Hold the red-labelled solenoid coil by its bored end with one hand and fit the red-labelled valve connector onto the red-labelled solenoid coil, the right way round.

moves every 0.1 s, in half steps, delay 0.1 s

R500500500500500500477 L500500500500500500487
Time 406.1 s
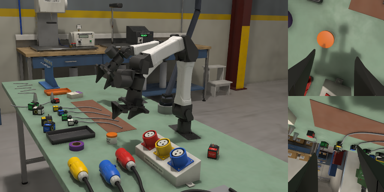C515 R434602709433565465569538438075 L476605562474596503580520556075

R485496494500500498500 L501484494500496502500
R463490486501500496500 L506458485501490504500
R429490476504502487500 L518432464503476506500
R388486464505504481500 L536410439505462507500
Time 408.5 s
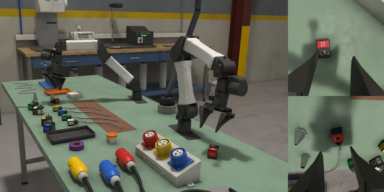C515 R371610706477596481569503428052 L565604531479594472419499559062

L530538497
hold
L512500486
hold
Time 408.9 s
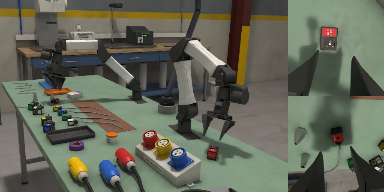C515 R371610706477595481569503428052 L569611532481593469414499550062

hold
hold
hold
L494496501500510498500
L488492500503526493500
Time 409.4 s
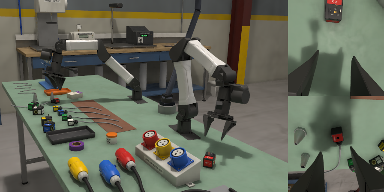C515 R371610706477595481569503428052 L570611531482593467414501550062

L481488497504550485500
L477484494500570478500
L476482488497586472500
L474486492495596468500
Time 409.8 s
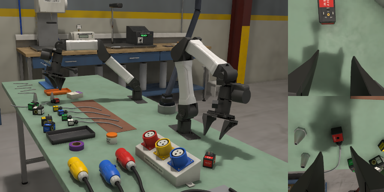C515 R371610706477595481569503428052 L568609530481594471424505564062

L475492496495602468500
L477498498493604469500
L480500499493606469500
L484502499493608469500
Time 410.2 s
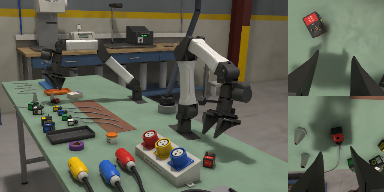C515 R371610706477595481569503428052 L564608528482595475458516589062

L487500498493608469500
L491500497493608469500
L495500497493608471500
L498502498493608471500
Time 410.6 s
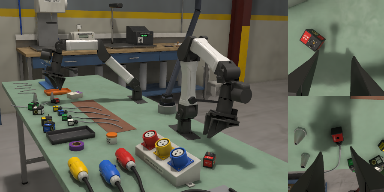C515 R371610706477595481569503428052 L561608527484596478504523597062

L501502496493608473500
L503502495493610473500
L505502491493610473500
L508502488495610472500
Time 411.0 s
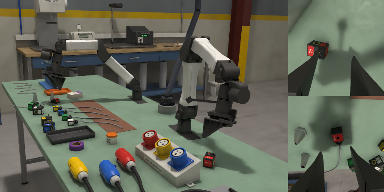C515 R371610706477595481569503428052 L560608525486597481549523584062

L509502484496610474500
L511502480496610474500
L512504474496610474500
L513504469496610474500
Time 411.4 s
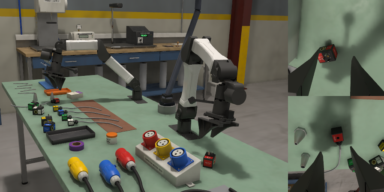C515 R371610706477595481569503428052 L560608522488598484584518551062

L512506463496610474500
L513506459496608474500
L511508458496608476500
L509510456498606478500
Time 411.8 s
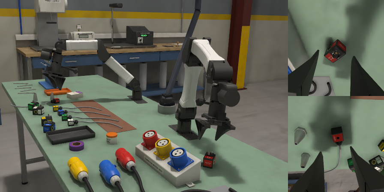C515 R371610706477595481569503428052 L561609517492599486599510508062

L508512462499594480500
L507512468501576484500
L507510481502554487500
hold
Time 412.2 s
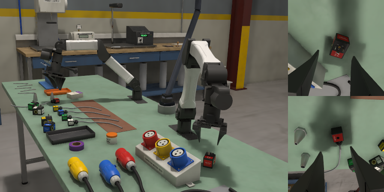C515 R371610706477595481569503428052 L561610513494599487595502469062

hold
hold
R499516492496500501500 L495522485498510500500
R499526484493502505500 L490544475493508505500
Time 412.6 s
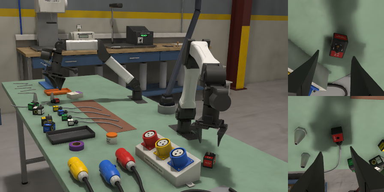C515 R371610706477595481569503428052 L561611512495599488592500460062

R499552480491504510500 L486568466489508506500
R498572478490506510500 L485590460487510506500
R486574476490506514500 L486598464489510506500
R469570471490506514500 L486592464
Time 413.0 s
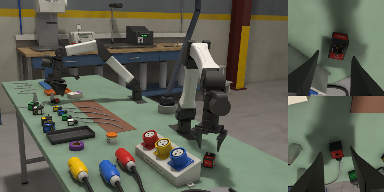C515 R375622706481597482569500427052 L561617510493599485591500458062

R462550470 L488574467
R466536469 L489554473
R479534473493500507500 L490538479
hold
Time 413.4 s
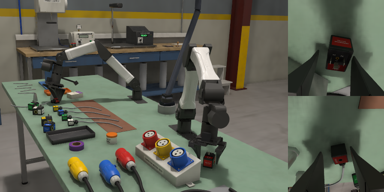C515 R370627704474594480567503426052 L560626506492598482590499457062

hold
hold
R508530486497500494460 L490518504502504502460
R510530486497500492460 L490520504504504501460
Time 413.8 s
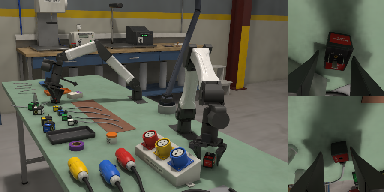C515 R369627703472594479567504426052 L560626505492598479590498457060

R510530488497500492460 L491518506504504501460
R510530488499500492473 L491518506504504501490
R509522490499500494500 L490512504504504501490
R505484493500502498500 L494482499500502500490
R503436495501502504500 L495444495497498496500
R511396492 L491400495495498497500
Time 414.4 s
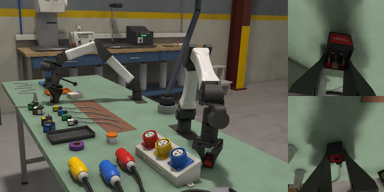C515 R369627703472594479567504426027 L560626505492597479590498457036

R520358486501504506500 L483358495
R538336475 L471328497491496497500
R565332465499508506500 L455314510494494499500
R596356453499512504500 L430326532500492500500
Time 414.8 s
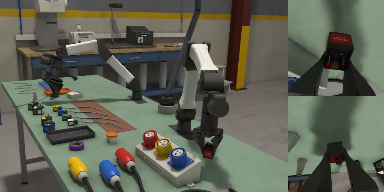C515 R370615702471593480566504425027 L558613502493597477590497457036

R618392445498518502500 L408352554509490503500
R637434446498526500500 L388398580519488503500
R652474452497534496500 L375438600525484504500
R645494459498544498500 L369462610525480502500
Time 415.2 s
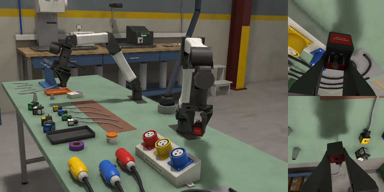C515 R386600694470593480563504423027 L545594504492597477590498457036

R634496465496552503500 L366472608518478501500
R617490470493560509500 L368476608512474500500
R606484478494564513500 L373482611510474500500
R600484491496568511500 L382488616510472498500
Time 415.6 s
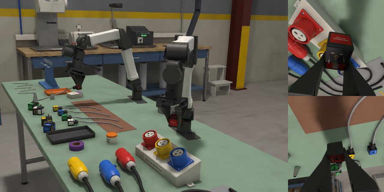C515 R406602689472595485552502415027 L527592516491599486592503460036

R596490502497570509500 L388490616510470496500
R587494510499570506500 L397490621508470497500
R579498513499570504500 L404490626505468495500
R571498514499568504500 L413488634503468495500
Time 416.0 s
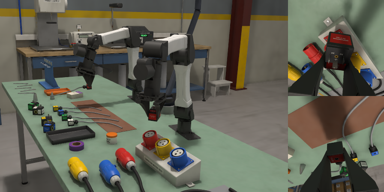C515 R423601688467594493525501403027 L507593533492599491594504466036

R566498517499568504500 L422488639503468495500
R562500518501568504500 L432488646501468496500
R556502521501568504500 L442490648501466496500
R552506522501568506500 L453492652499466496500
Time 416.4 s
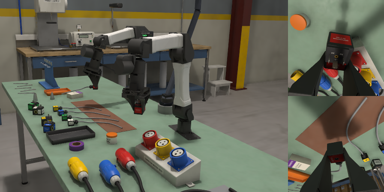C515 R432601689466594500499500400027 L493592552494600492596503473036

R548510522501568506500 L465492654499464496500
R544512523503566506500 L478494656497464496500
R538514522503566506500 L488496654496464499500
R534518523501566506500 L493504651494462503500
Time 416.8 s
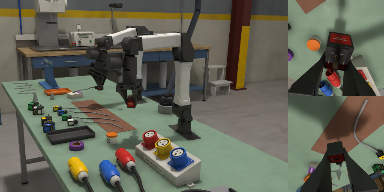C515 R437602690466594508475500403027 L486592571496600492598502480036

R530524523503566506500 L499516646493462507500
R528536524505566503500 L507538635491462508500
R526548520509564503500 L513562622491462510500
R516556511505564505500 L514588603492464512500
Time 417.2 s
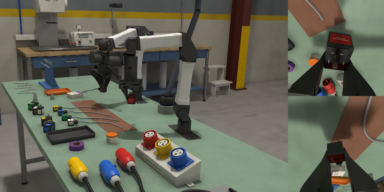C515 R442606692470594518448500415027 L487595597498599490599501488036

R509566505503564506500 L510608583492466514500
R508576499501562504500 L505620562492470514500
R507582495497558505500 L498622545494474513500
R505580491495550505500 L487604529496478515500
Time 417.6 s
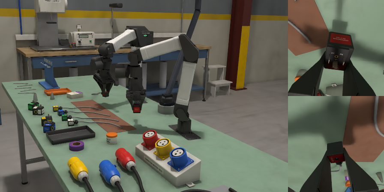C515 R445614693477593527427502431027 L493612610501599485600498497036

R503578491495540505500 L481586518
R503572491496530503500 L483572507496488511500
R505568491496522501500 L492562499495492505500
R509558492498514498500 L501550494492496501500
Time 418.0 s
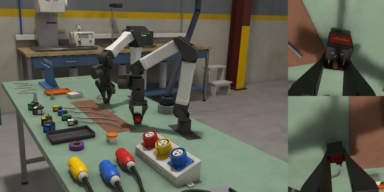C515 R446624694481593531416501445027 L494624612500599484600501504036

R511548494497508496500 L507540491491498497500
R511534494497506496500
L507524493
L507524493
hold
R511530496 L507522493
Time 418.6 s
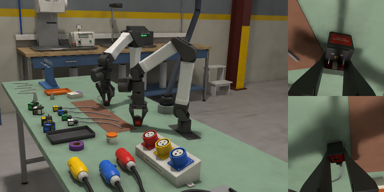C515 R446627693482593532415501448027 L494627612500598483600501505036

R506518497500502498500 L504512497496500499500
R502504500500500500525 L502502500500500500526
R500500500 L500500502
hold
hold
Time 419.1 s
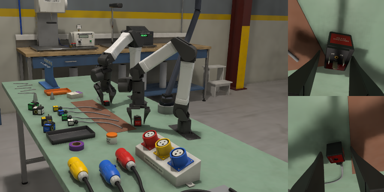C515 R446627694482593532415501448052 L494627612500598483600501505062

R500496498 L500496502
R495474495498500500500 L495474505501500504500
R492444491496500503500 L489448506
R494410489494498501500 L489414508503502506500
R496384489492494499500 L490384510505508505500
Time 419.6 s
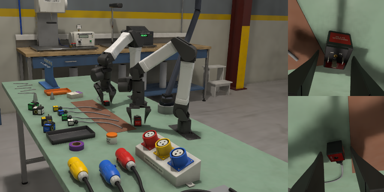C515 R446625694482593532415502448052 L494626612501598483600499505062

R507388495492482491500 L505388507510522500500
R526412508496466478500 L531410503512538488500
R549454528501446461500 L560452498516560475500
R565488546505428448500 L580482494519578466500
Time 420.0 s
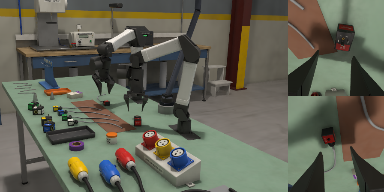C515 R444611691480594526418499443052 L491611613496599486600504498062

R567498547500416443500 L580494494525592469500
R564496542495406444500 L572492496530600477500
R560496541489400445500 L564492495535606482500
R555494539483396448500 L559492492538608487500
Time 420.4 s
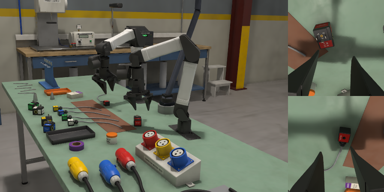C515 R450611696493597524442515420052 L499610612505600495593493464062

R549492538477396451500 L557492488541610491500
R541492538472394454500 L553492487542610497500
R535490537469394459500 L548494484543610501500
R528490534465394461500 L542494483544610507500
